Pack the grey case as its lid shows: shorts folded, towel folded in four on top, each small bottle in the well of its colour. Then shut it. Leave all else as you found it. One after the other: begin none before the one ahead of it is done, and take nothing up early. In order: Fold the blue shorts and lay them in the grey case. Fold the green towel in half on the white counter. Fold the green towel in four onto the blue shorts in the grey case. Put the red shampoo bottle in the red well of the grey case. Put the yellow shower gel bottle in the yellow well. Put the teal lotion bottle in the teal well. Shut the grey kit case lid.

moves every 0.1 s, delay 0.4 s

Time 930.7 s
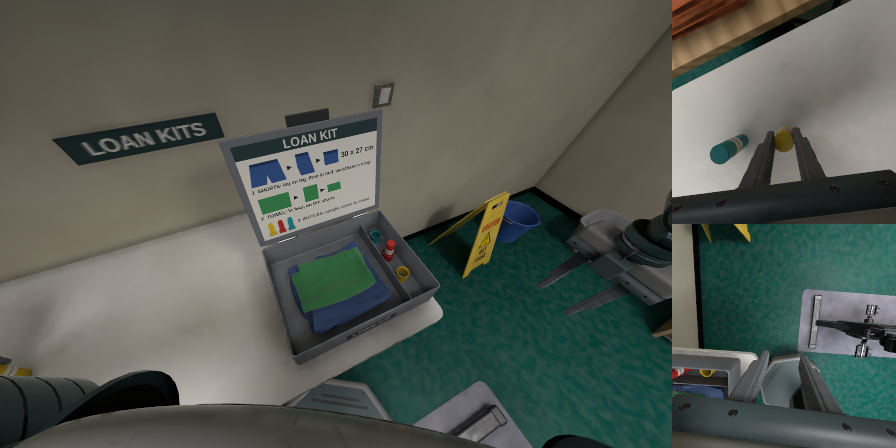C549 R618617299500600500533500406050e667552230 L290666274481598498489500599030e339561209 E507549

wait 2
L501493499
L501486499
L501480498
L501478500e502497493
L507474507500502500500
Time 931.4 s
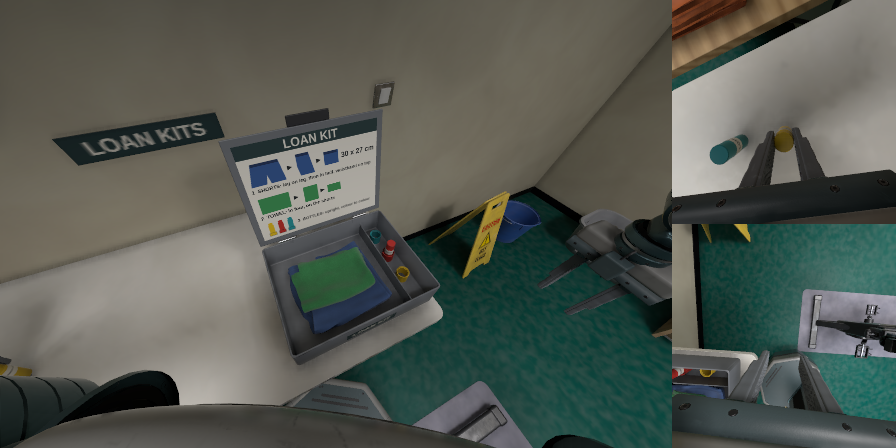C549 R618617299500600500533500406050e667552230 L290666274481598498489500599029e339561209 E507549

L514470516500504500500
L520466523500505500500
L522465525500506500500
L522465525500506500500e498492505
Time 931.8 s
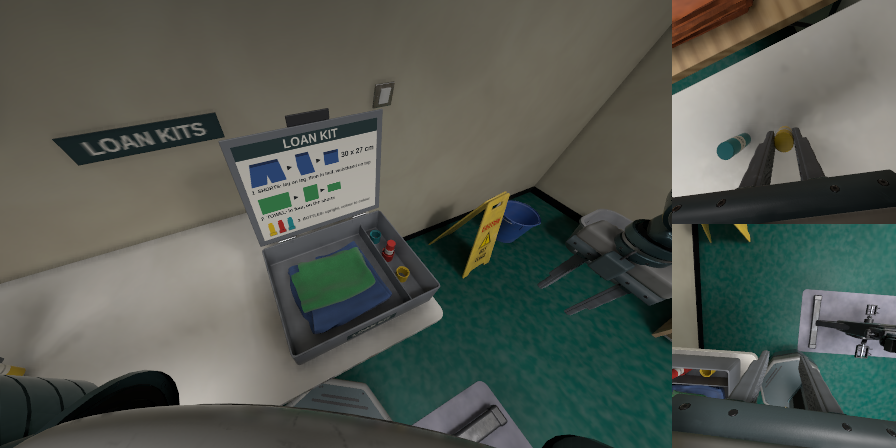C549 R618617299500600500533500406050e667553230 L290659274481598498489500599029e340559207 E507549

L523467525500506500500e498495505
L531474527500506500500e497499509
L540482530500506500500
L546488532500506500500
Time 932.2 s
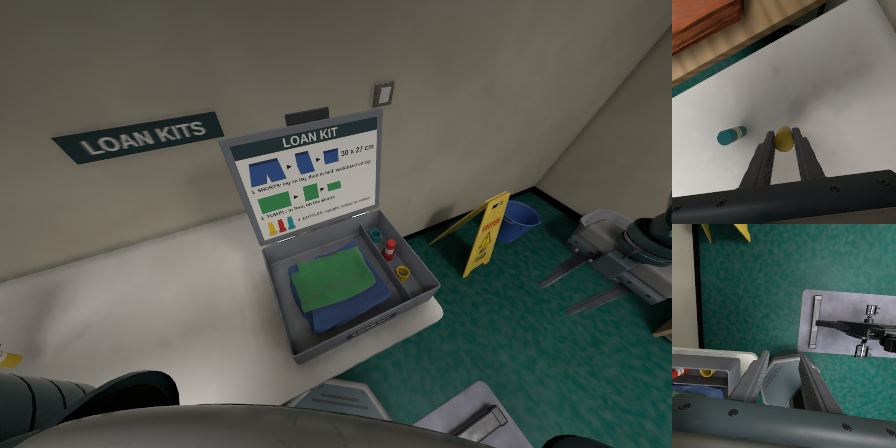C549 R618616299500600500533500406050e667552230 L296648281480598499495500600029e339554207 E507549

L548490533500506500500
L549491533500507499500e493499523
L549491533500507499500e493501526
L549490532500507499500e494504528
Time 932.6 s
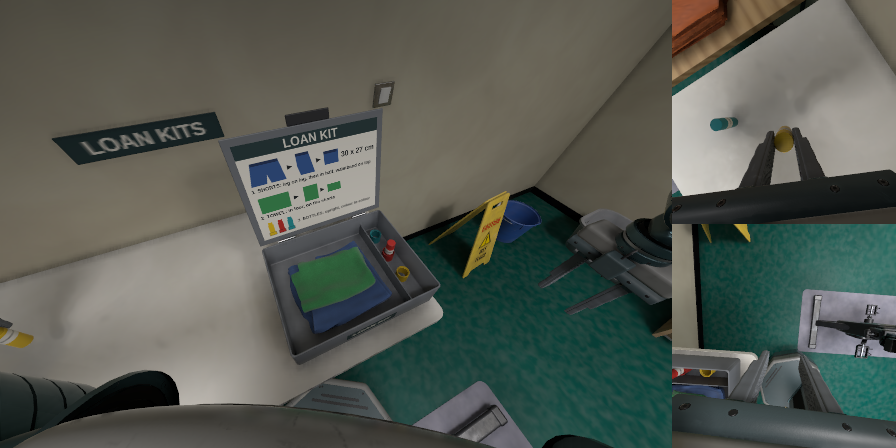C549 R618617299500600500533500406050e667552230 L307640291480598500503500600029e338554211 E507549

L549490533501507499500
L549490533501507500500
L549492532500507500500
L552493528500508500500
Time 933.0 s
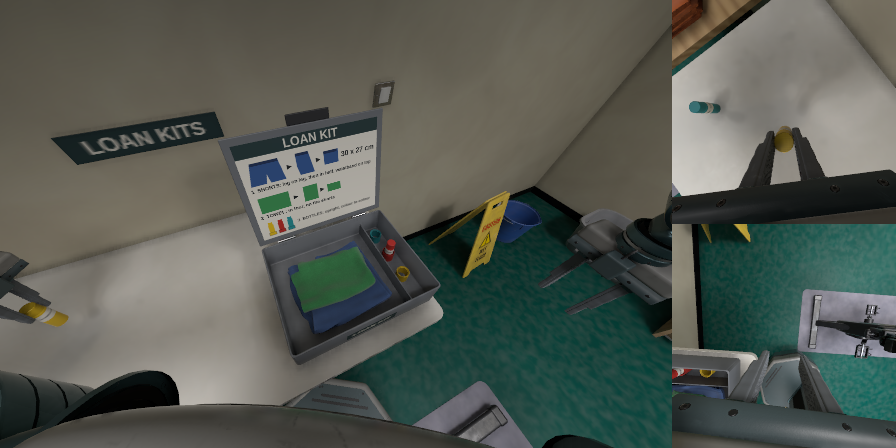C549 R618616299500600500533500406050e667552230 L324636303480598502511500599029e336553220 E507549

L556496524500509499500e497502539
L558498521500510499500e498503539
L559499520500511499500
L559498519500511500500
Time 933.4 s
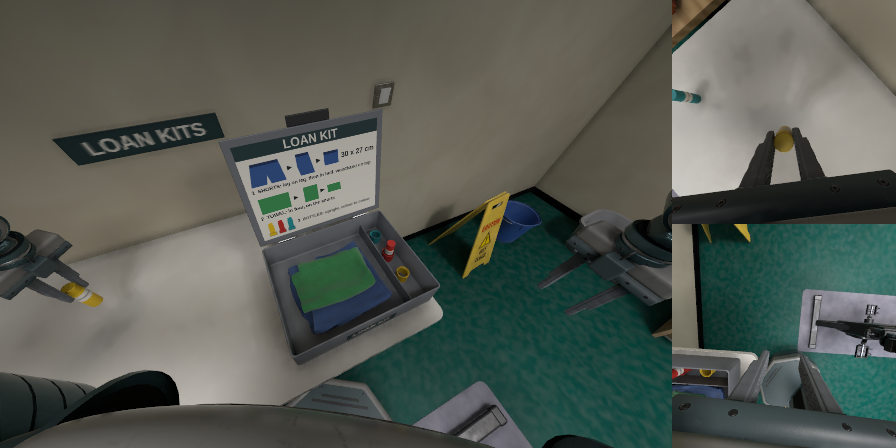C549 R618617299500600500533500406050e667552230 L341634314480598504519500598029e334554232 E507549

L560499519500511500500
L560499519500511499500
L560499519500511499500
L559499519500511499500
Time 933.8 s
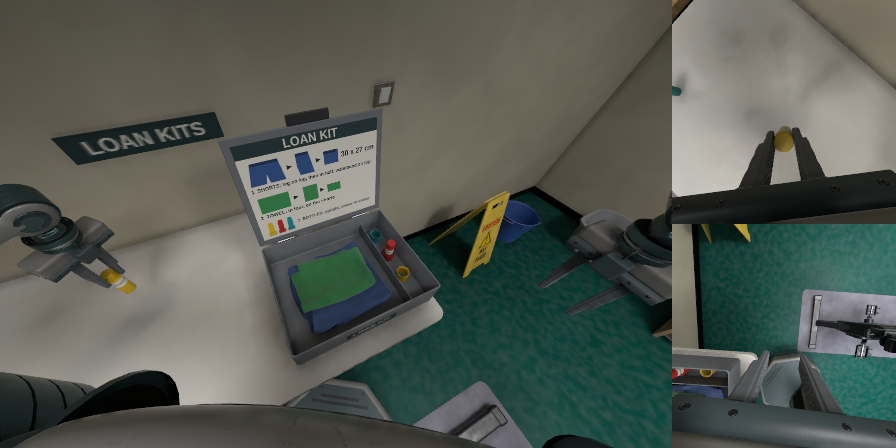C549 R618617299500600500533500406050e667552229 L360633322481598506530500595029e333554246 E507549

L559499519500511499500
L559499519500510499500
Re500501501 L560499519500510500500e522500564
L560499519500511500500e526499565
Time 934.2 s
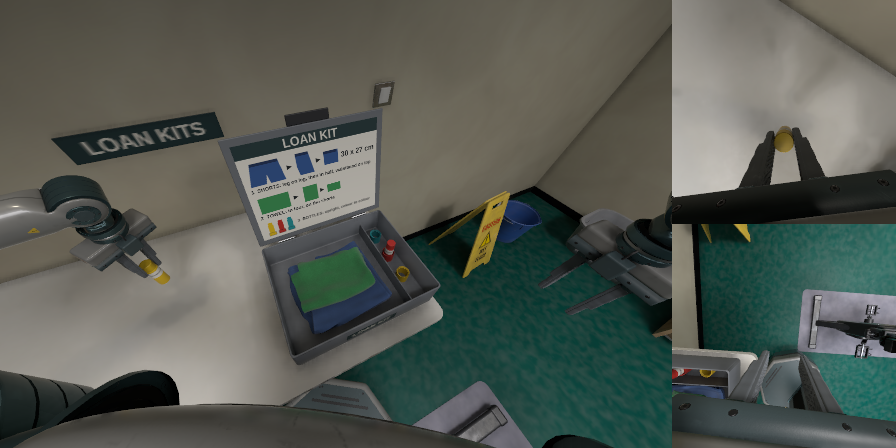C549 R618617298500600500533500406050e667552229 L381633328482598508542500591029e336554265 E507549

L560499519500511500500e529497564
L560499514500511499500
L561499508501510499500
L562499504501510499500
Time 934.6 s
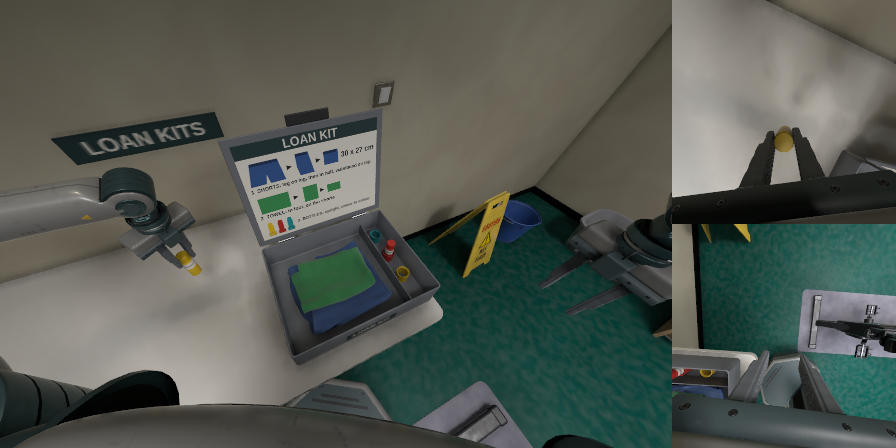C549 R618617298500600500533500406050e667553229 L401633335483598510553500585029e343554287 E507549

L562499502500510500500
L562499503500509500500e547503554
L562499503500509500500e552502552
L562499503500509499500e552500547
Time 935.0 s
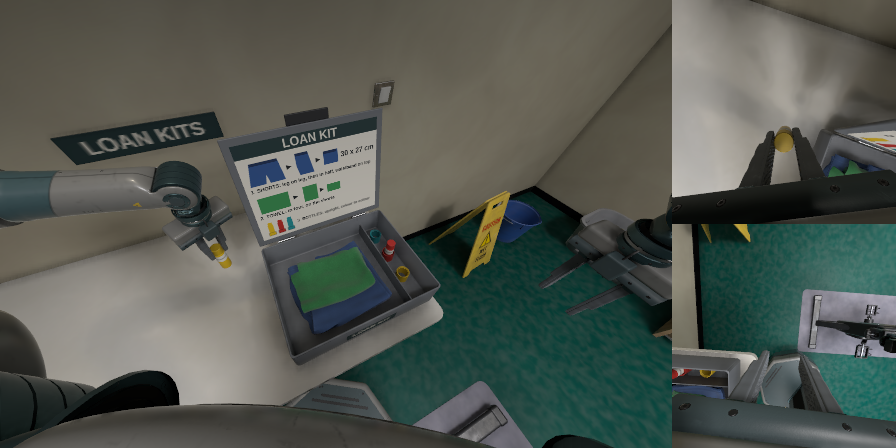C549 R618616298500600500533500406050e667552229 L422633340484598513563500577029e355554306 E507549

L562499502500510499500e556500544
L562499502500510499500
L562499502500510499500
L562499502500510499500
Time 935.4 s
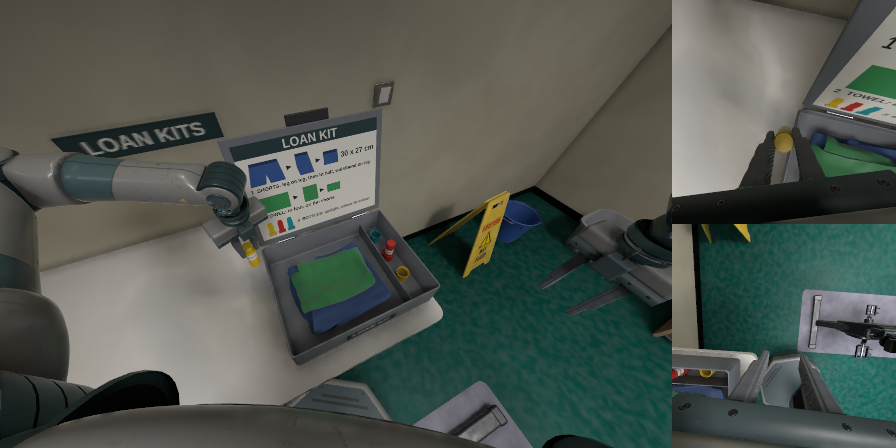C549 R618617298500600500533500406050e666553229 L444633341485598514572500570029e372556325 E507549

L561499503500510500500
L561500502500510500500
L561499502501509499500
L560499500501507499500
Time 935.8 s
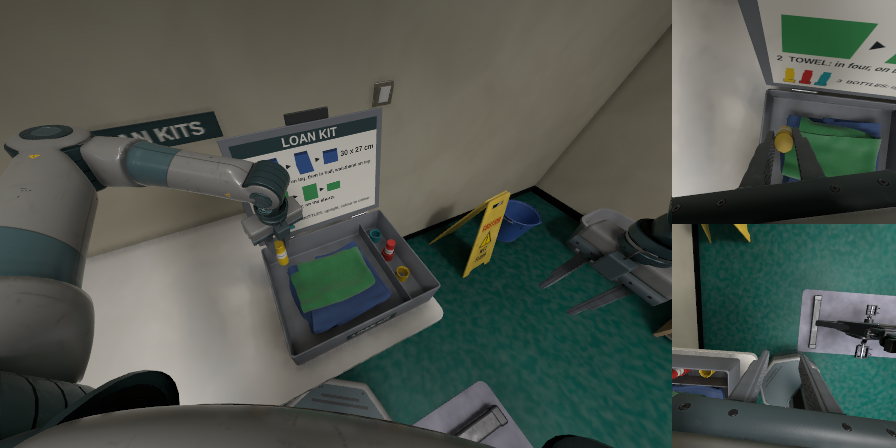C549 R618616298500600500533500406050e666552229 L465632342488598515579500561029e392555338 E507549

L558499499501505499500e559501514
L556499498500504499500e558499511
L556499498500503499500
L555500497500503499500
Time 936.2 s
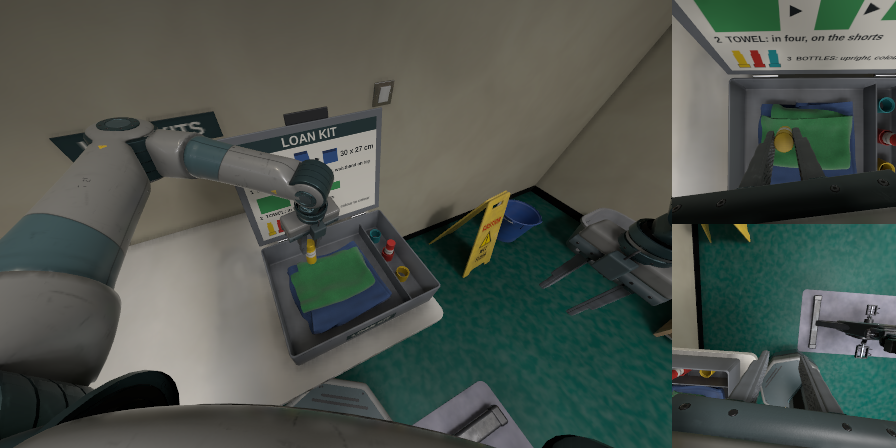C549 R617616298500600500533500406050e666552228 L486633343489598517586501552029e413557346 E507549

L556499497501503499500
L556499497501503499500
L556499497501503499500
L556499497500503499500
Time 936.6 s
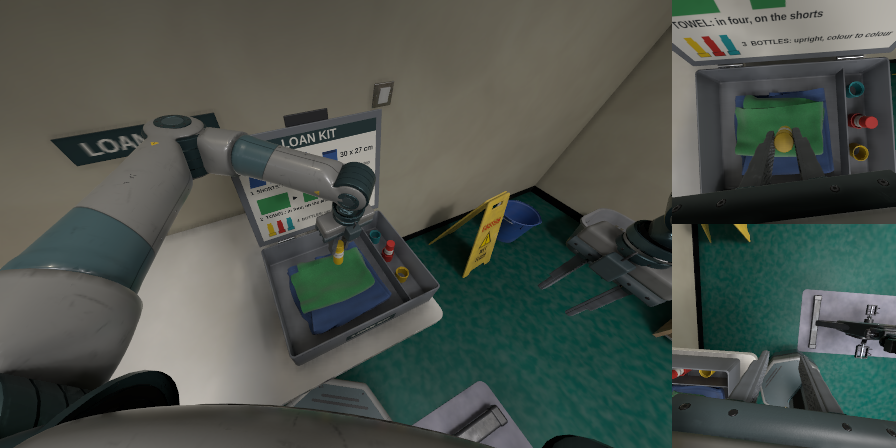C549 R617617298500600500533500406050e666553229 L506633342490598517588501548029e433557349 E507549

L556499497500503499500
L556499497500503499500
L552499497501503499500
L536499498
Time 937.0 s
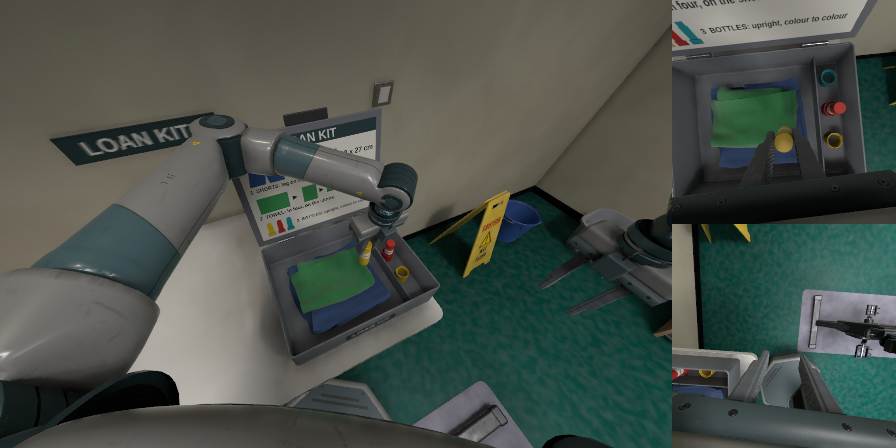C549 R617617298500600500533500406050e666552229 L525633342491598518589501545029e452558348 E507549

L518499499
hold
hold
L498499499
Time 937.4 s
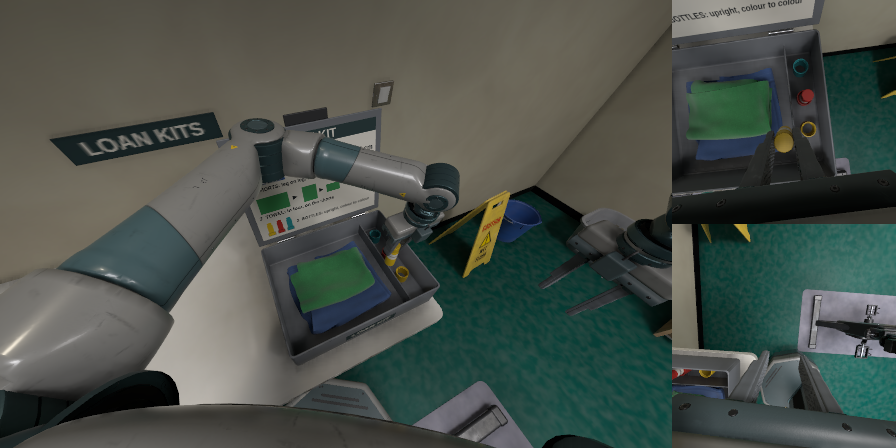C549 R617617298500600500533500406050e666552229 L544633341491598518591501542029e468558345 E507549

hold
hold
L499499498
hold
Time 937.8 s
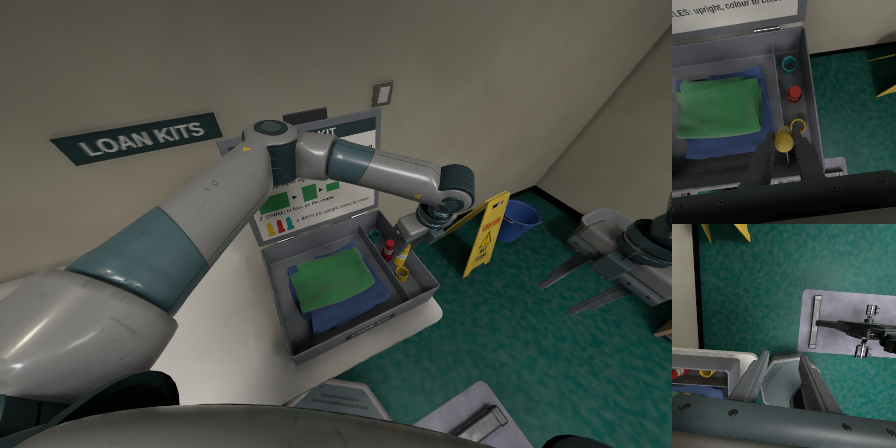C549 R617617298500600500533500406050e666552229 L547633341492598518591500541029e469558345 E507549

hold
L498498499
hold
hold
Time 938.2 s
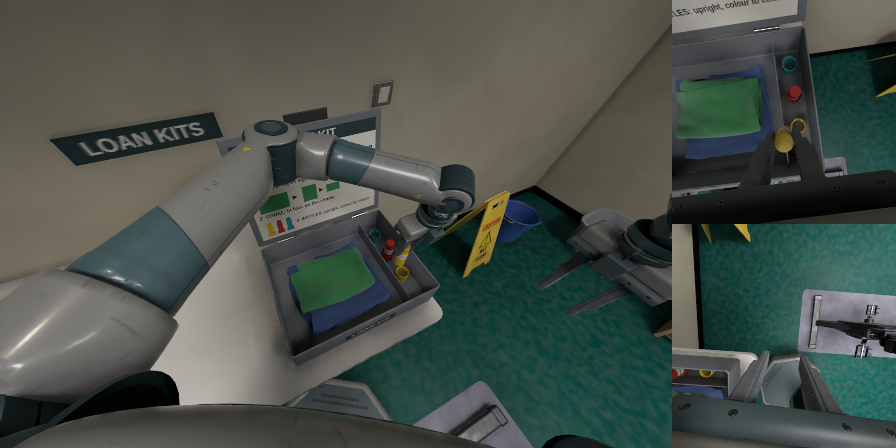C549 R617617298500600500533500406050e666552229 L547633341492598518591500541029e469558345 E507549

L507505503
L516511507
L523517510
L525518510500500500500
L517520507
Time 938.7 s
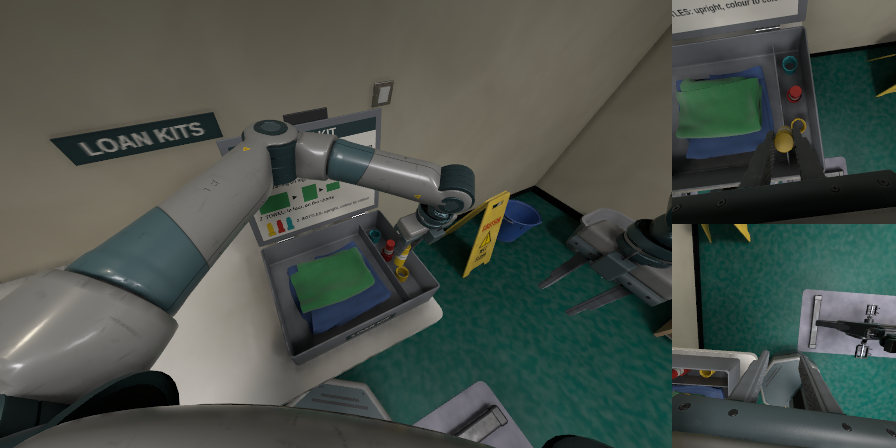C549 R617617298500600500533500406050e666552229 L547633341492598518591500541029e470558345 E507549

L508522503
L501524500
L499525500
L499525500
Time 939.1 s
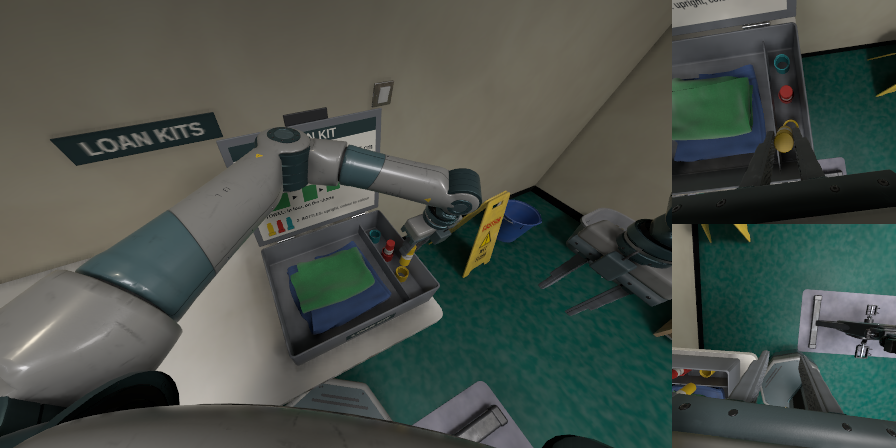C549 R617617298500600500533500406050e666552229 L555639344491598518591501541029e477562342 E507549

L499524499
L499516499
hold
hold
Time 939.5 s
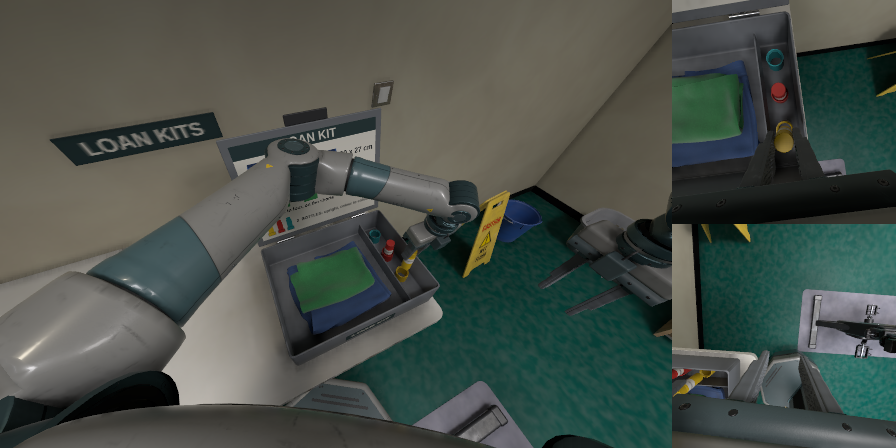C549 R617617298500600500533500406050e666552229 L556648345492598518591500541029e478568341 E507549

L498499499
hold
hold
hold
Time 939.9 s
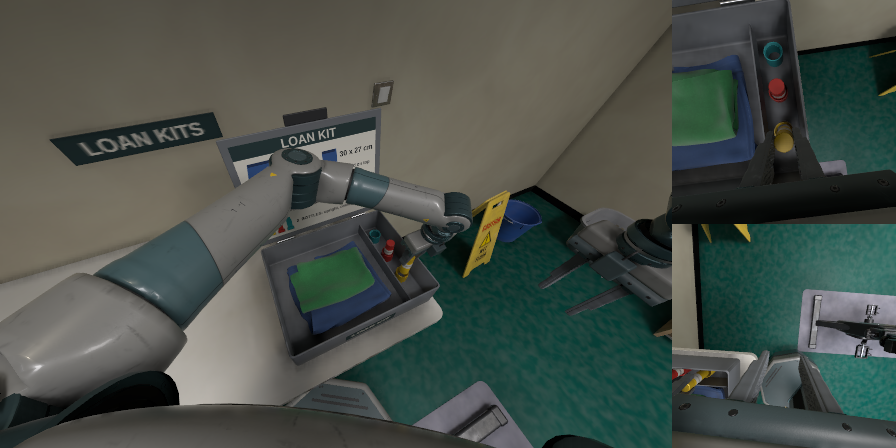C549 R617617298500600500533500406050e666552229 L556653345492598518591500541029e478570340 E507549

hold
L498498500
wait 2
L498502499
L498506498
L498508498
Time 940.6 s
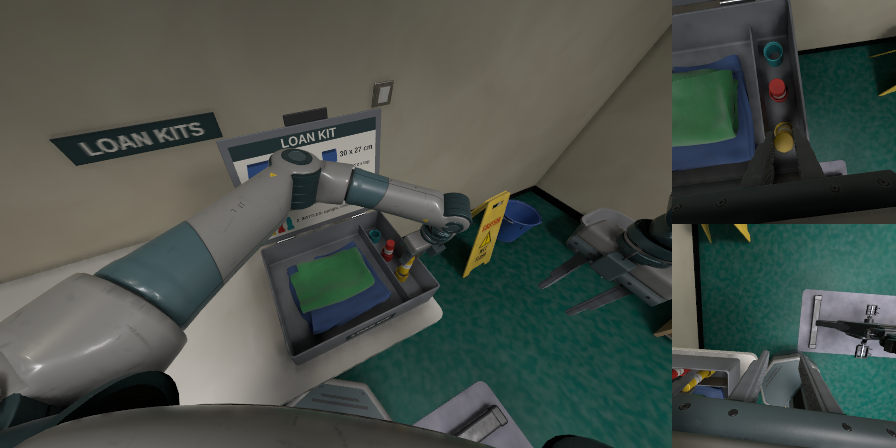C549 R617617298500600500533500406050e666552229 L556653345492598518591500541029e478570341 E507549

L499508499
L499508499
L499509499
L498509499
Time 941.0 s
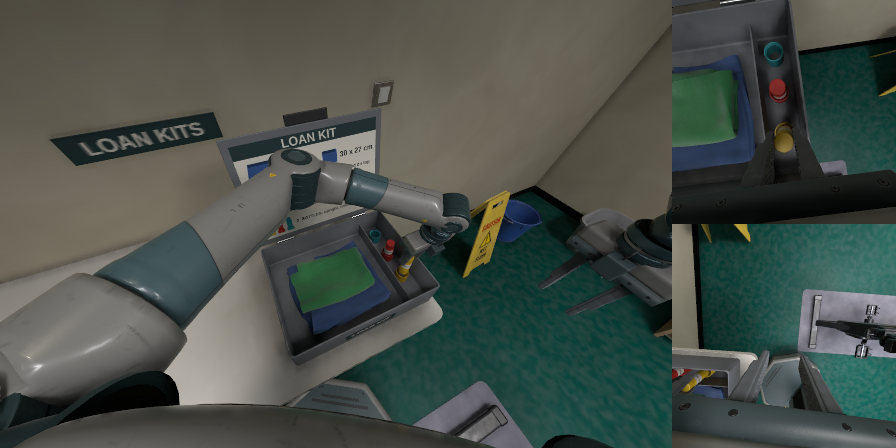C549 R617617298500600500533500406050e666552229 L556655345492598518591500541029e478571340 E507549

L498509499
L499509499
L499509499
L499509499
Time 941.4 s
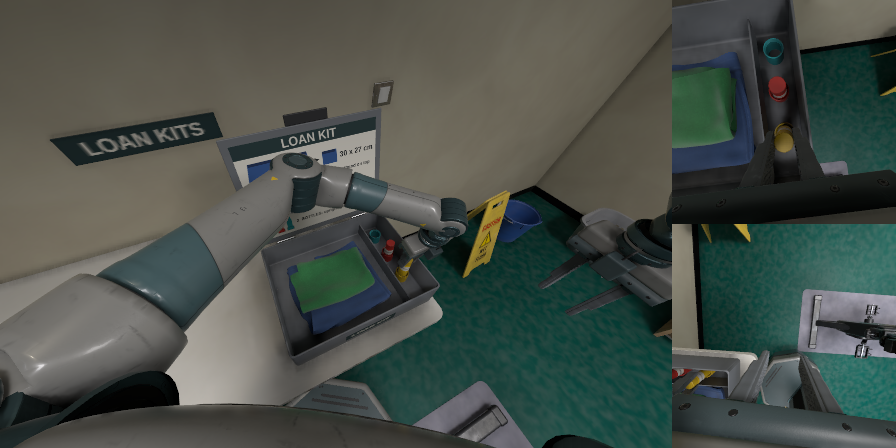C549 R617617298500600500533500406050e666552229 L556658345492598518591500541029e478573340 E507549

L499509499
L499506499
hold
hold
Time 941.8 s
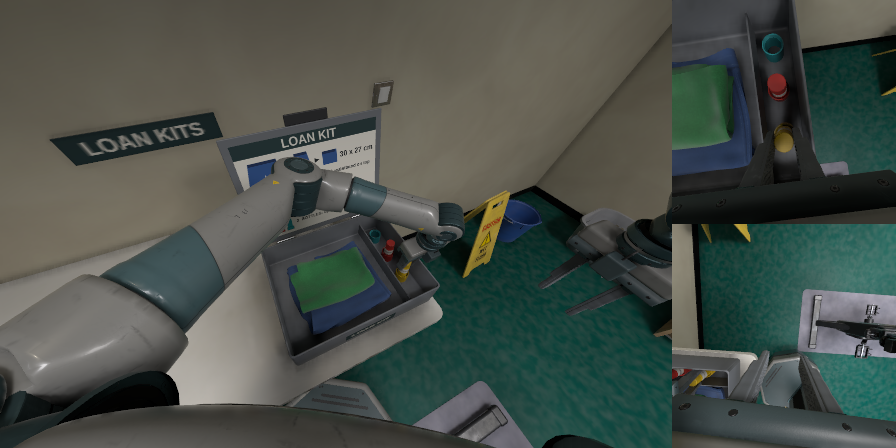C549 R617617298500600500533500406050e666552229 L556661345492598518591500541029e478575339 E507549

hold
L499499499500500500510
L498499499500500500507
hold
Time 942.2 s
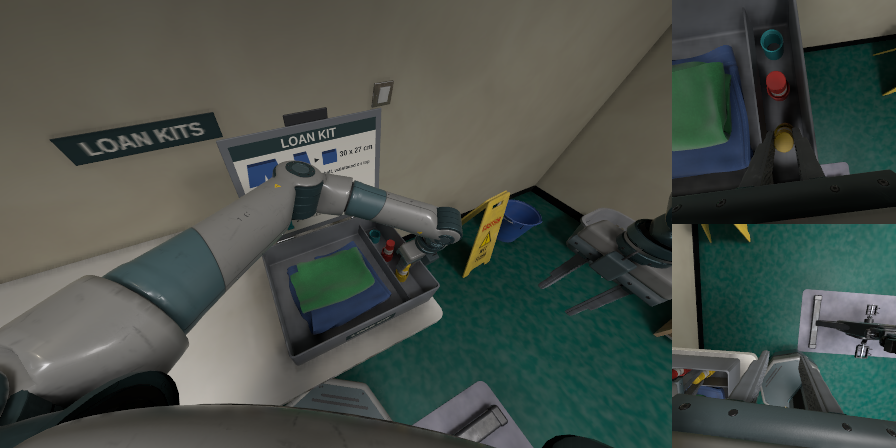C549 R617617298500600500533500406050e666552229 L556664345492598518591500541029e479576339 E507549

hold
L499494499
L499486499
L499477499
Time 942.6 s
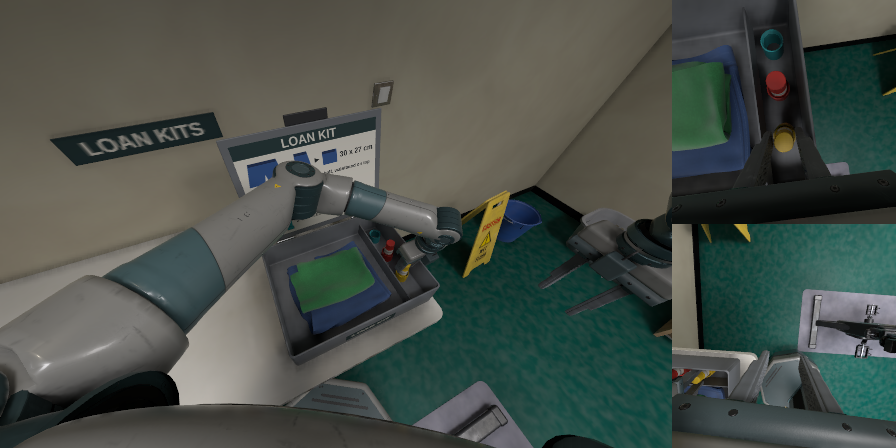C549 R617617298500600500533500406050e666552229 L555664345492598518591500541036e478576339 E507549

L499473499
L497471498500500500507
L496471496
L495470494500500500514
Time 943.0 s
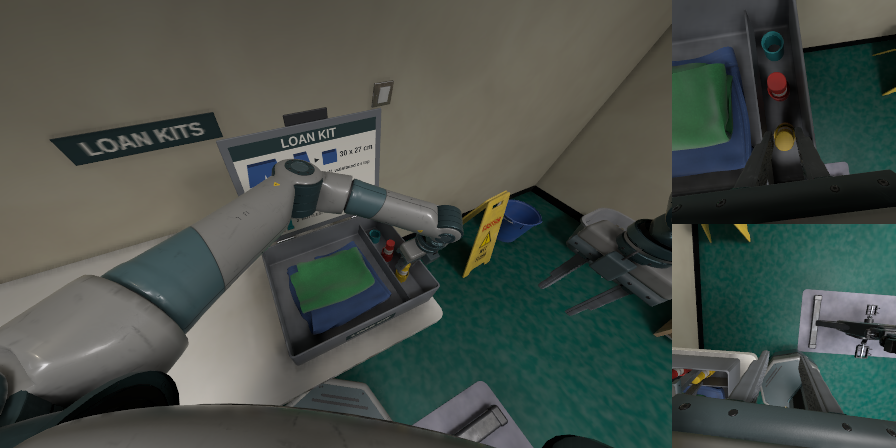C549 R617617298500600500533500406050e666552229 L555660345492598518591500541036e478574340 E507549

L495470493
L495476494
L497485496
hold
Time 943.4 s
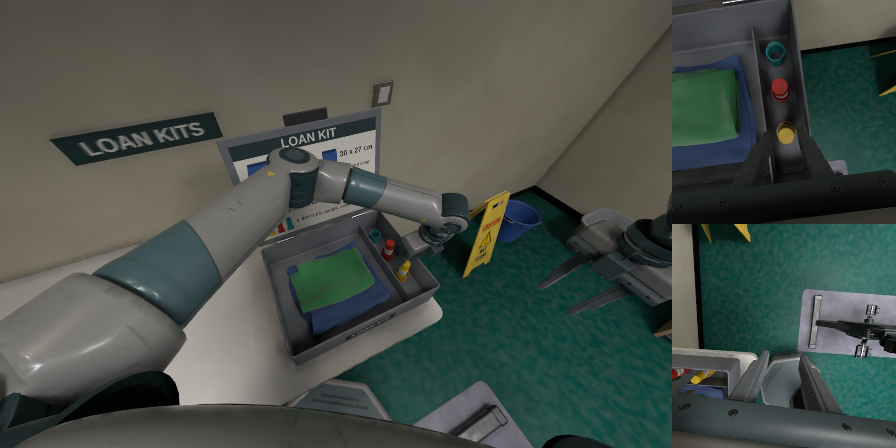C549 R617617298500600500533500406050e666552229 L555651344492598518591500541050e477568341 E507549

hold
hold
L478496498500499500503
L457493497500498500500
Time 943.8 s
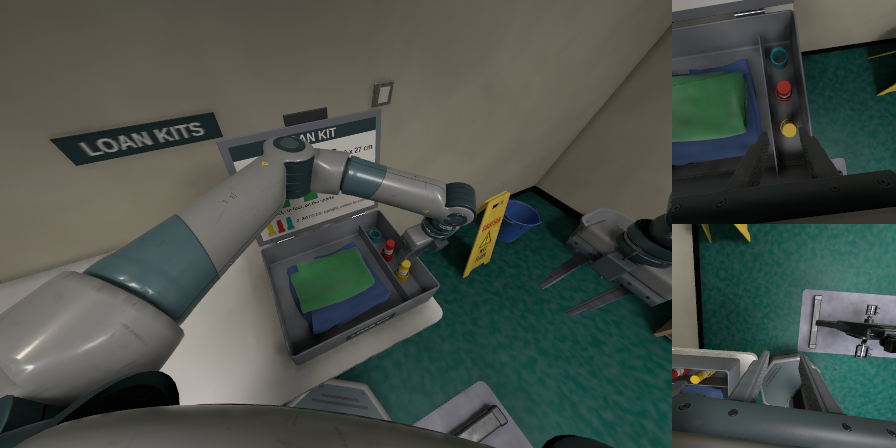C549 R617617298500600500533500406050e666552229 L554645343492598518591500541050e476565342 E507549

L439490498500497500500
L435490497500497500500
L435490497500497500500e443498510
L436491496500497500504e441496508
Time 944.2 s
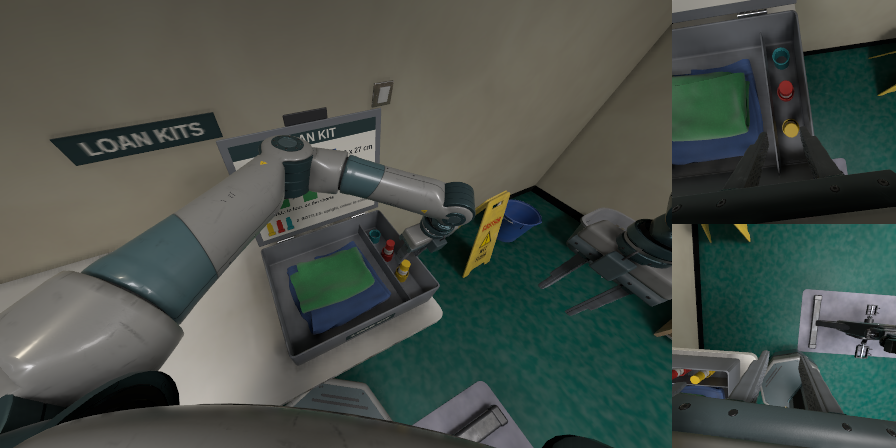C549 R617617298500600500533500406050e665552229 L548644342491598518591500542053e470564344 E507549

L436491496e440495505
L436491496499497501500e442494502
L435490497499497501500
L435490497499497501503
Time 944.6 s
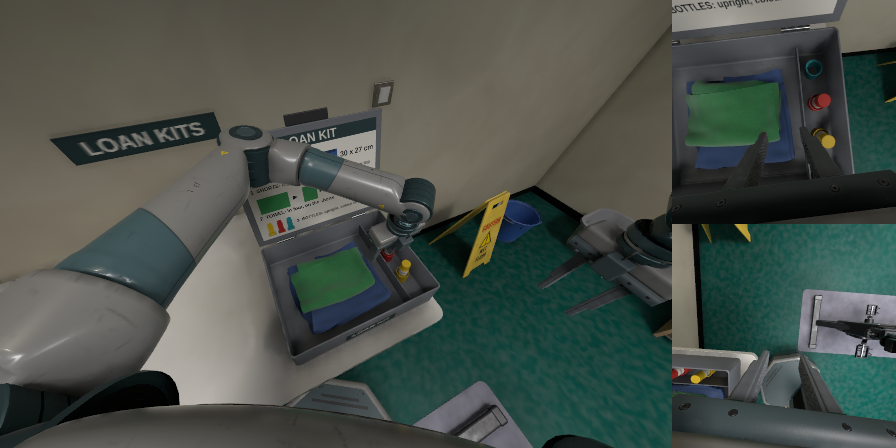C549 R617617298500600500533500406050e666552229 L527641342492598518589499545057e451562348 E507549

L435491497500497501500
L436491496500496501500
L436494496500494501500
L436496497499493500500
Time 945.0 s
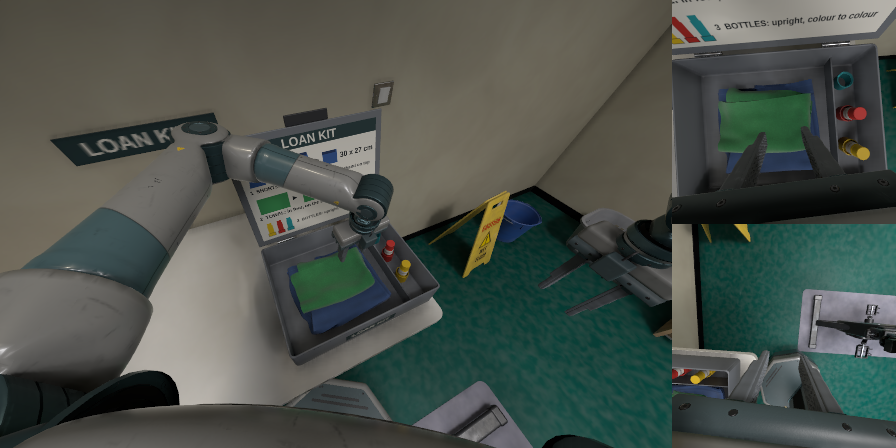C549 R617617298500600500533500406050e666553229 L505638341491598518588499548060e429560348 E507549

L435498497499491500500
L435499498499491500500e440494475
L435500497500490501500e440496472
L436500497500490501500e443495469
